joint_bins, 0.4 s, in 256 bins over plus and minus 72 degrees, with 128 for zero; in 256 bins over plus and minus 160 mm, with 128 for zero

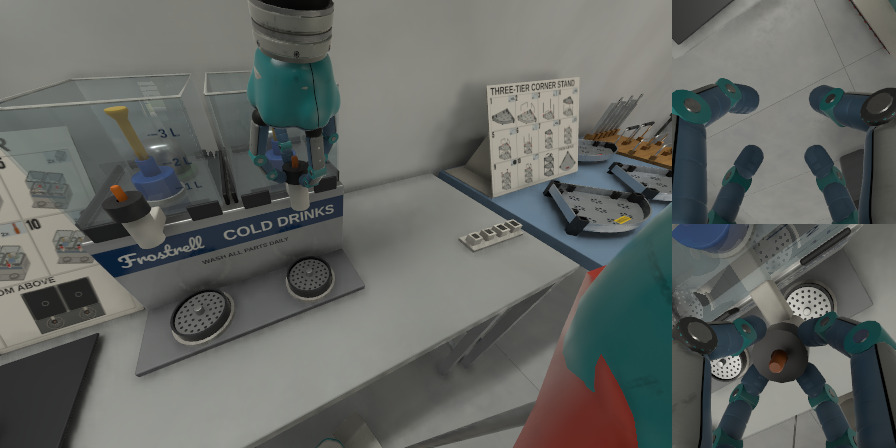R joints 91 53 -94 131 69 -76 -76, 379 -175 978, 29 -7 -95, -95 6 -29, 30, tips 0 -24 123, 21 0 123, 0 20 121, -22 0 124. L joints 93 105 -122 135 -99 56 -44, 271 429 943, 1 0 -100, 0 -100 0, 45, tips 0 30 123, 29 0 123, 0 -29 123, -29 0 123. Torso joints 501. Base. Head -38 40. Camera 143 -52 1105, 60 -47 -64, -62 -79 0

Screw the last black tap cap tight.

118 128 139 128 125 119 207 30 128 128 128 129 128 128 128 128 128 129 128 127 128 128 128 128 128 128 128 93 128 128 128 128 128 128 128 128 128 128 128 128 128 128 128 128 128 128
